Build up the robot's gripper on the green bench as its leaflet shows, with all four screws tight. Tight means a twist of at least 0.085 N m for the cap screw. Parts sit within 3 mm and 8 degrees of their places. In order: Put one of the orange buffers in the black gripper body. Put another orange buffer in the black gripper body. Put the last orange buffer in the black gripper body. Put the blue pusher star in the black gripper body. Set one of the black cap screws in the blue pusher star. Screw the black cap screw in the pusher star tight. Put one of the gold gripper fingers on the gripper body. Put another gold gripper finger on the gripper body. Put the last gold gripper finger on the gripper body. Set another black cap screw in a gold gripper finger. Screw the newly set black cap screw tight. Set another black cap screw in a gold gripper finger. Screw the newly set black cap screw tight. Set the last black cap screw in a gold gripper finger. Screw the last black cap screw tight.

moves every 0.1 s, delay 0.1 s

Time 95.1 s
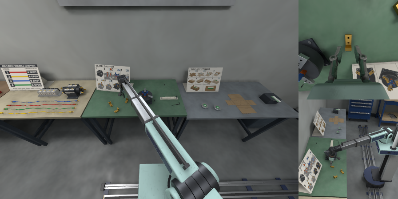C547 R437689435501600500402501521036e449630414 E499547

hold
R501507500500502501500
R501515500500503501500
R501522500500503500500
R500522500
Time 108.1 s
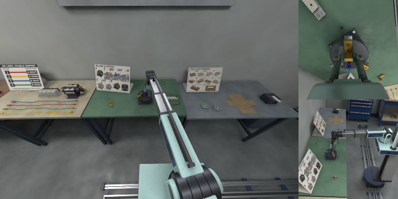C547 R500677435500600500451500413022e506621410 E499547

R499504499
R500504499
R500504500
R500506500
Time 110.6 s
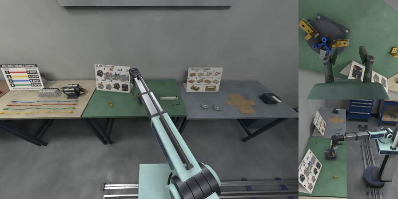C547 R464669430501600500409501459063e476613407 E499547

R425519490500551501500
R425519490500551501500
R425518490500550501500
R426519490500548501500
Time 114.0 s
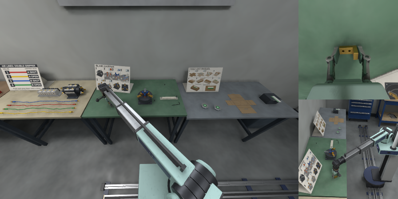C547 R397702420500600500439500579050e413643402 E499547

hold
R501492501
R504484502500499500500
R516476507500495500500
R530473512500489500500
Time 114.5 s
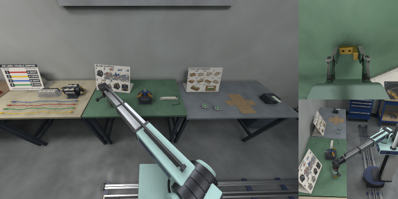C547 R396699421500600500440500580050e413640402 E499547

R546474519500477500500
R556475523500466500500
R562477526500456500500
R563478526500450500500
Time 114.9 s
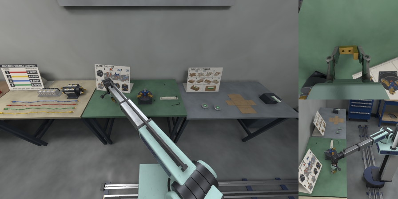C547 R411691426500600500422500563050e426633407 E499547

R563479526500444500500
R563479526500441499500
R562479526501439499500
R561480526501438499500
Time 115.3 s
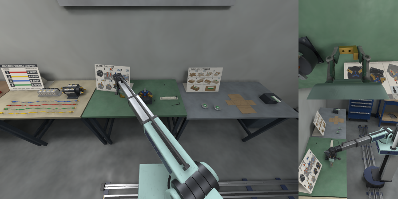C547 R434682437500600500400500497050e449624416 E499547

R561480526500438500500
R562480526500438500500
R563479526500440500500
R564480526500442499500
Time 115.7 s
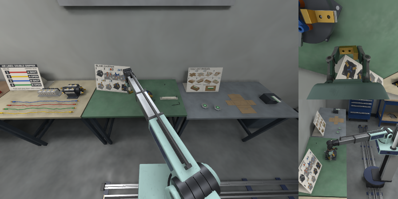C547 R457676446499600500430499429050e470619424 E499547

R564484527501447499500
R562490526500453499500
R553503522500463500500
R542515517500473500500
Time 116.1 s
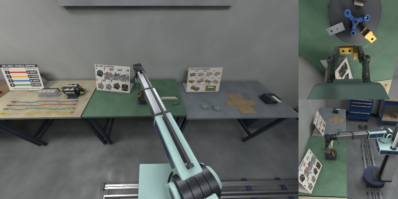C547 R475670454500600500476500403050e483614430 E499547

R526522511500485500500
R513522506
R504514502
hold
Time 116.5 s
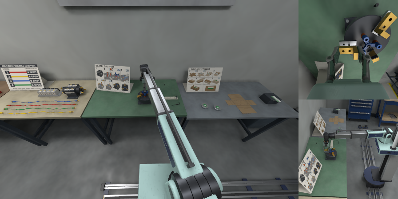C547 R487677458500600500501500400050e493621434 E499547

hold
hold
hold
R500500500
R500502500
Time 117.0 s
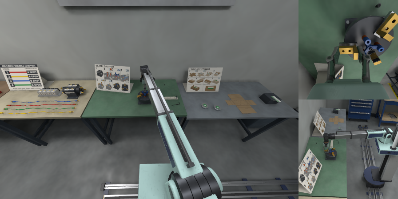C547 R487678458500600500500500400050e493621434 E499547

R500503500
R500504500
R500504500
R500505500
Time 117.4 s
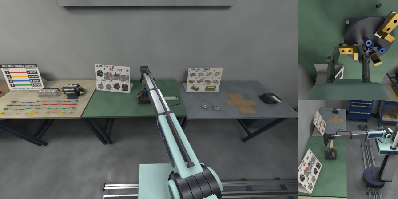C547 R487679458500600500500500400050e493622434 E499547

R500505500
R500505500
R500504500
hold
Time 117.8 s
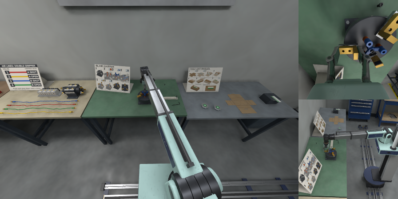C547 R487681458500600500500500400050e493624434 E499547

hold
R500501500500499500510
R500501500500499500507
hold
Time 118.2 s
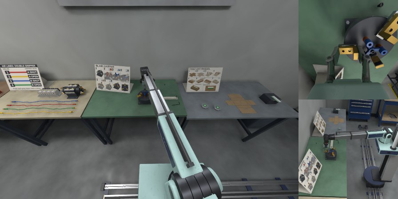C547 R488683459500600500503500400057e494626435 E499547

hold
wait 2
R500493500
R500484499
R501471498
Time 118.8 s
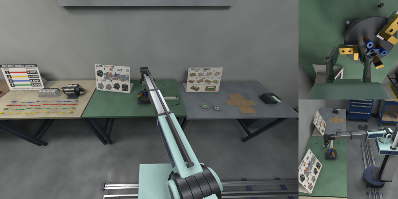C547 R488682459500600500503500400057e494625435 E499547

R505463495
R519462483
R534468469500500500465
R548481456
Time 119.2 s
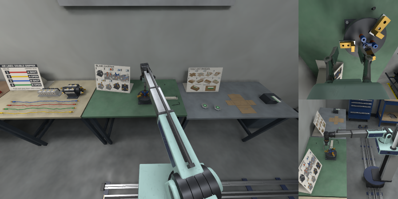C547 R491670456500600500503500400057e499613430 E499547

R552495451
R549509455
R542518462
R528524474
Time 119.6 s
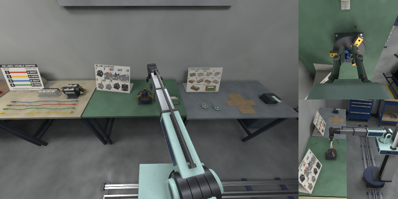C547 R506667442500600500503500400022e511612417 E499547

R516524485
R506517494
hold
hold
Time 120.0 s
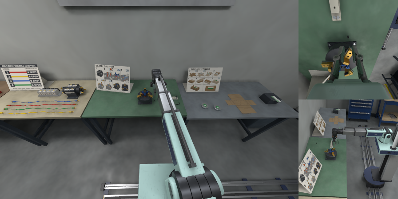C547 R514675435500600500503500400022e518620410 E499547

hold
R500509501
R501518502
R501525502
